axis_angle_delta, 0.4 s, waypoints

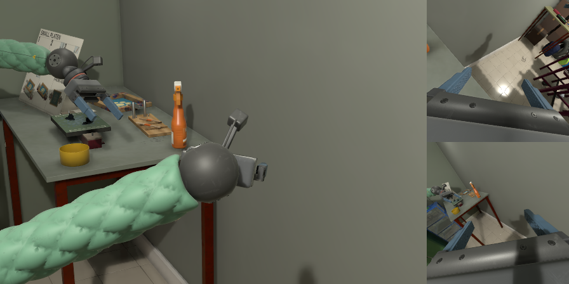R 817 -334 242, 34 90 -27, 91 -39 -13, 110. L 622 357 149, 52 -61 -59, -62 -75 23, 110. Base. Camera 584 -1394 639, 18 93 -31, 98 -19 -1

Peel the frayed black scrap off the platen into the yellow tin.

right position: 0.0 0.0 0.0; rotation: 0.67 -0.74 0.01 0.1
left position: -1.5 14.0 -2.7; rotation: 0.84 0.39 -0.37 22.6
base: 0.0 0.0 0.0
